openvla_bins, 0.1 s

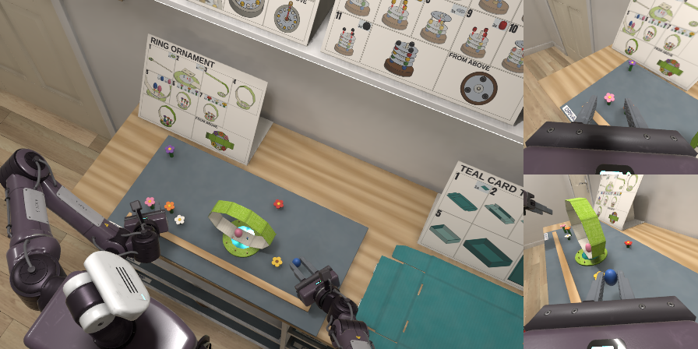R 102 251 1583, -48 -48 73, 85 -47 25, 23. L -327 94 1620, -17 -42 89, 98 -19 9, 50. Base. Camera 2398, -1 -48 -87

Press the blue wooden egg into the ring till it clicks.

108 133 119 128 133 137 0 128 128 128 128 128 128 115 128 128 128
